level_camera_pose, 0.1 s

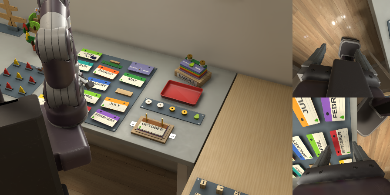R -303 1189 1243, 0 100 1, -39 1 -92, 68. L -814 1135 1230, 0 100 0, 94 0 35, 94. Base. Camera 1235, -2 69 73, 100 3 0
R424797561500600501461501408068 L296784558500600500594500535094 B500500500

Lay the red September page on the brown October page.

R424799561
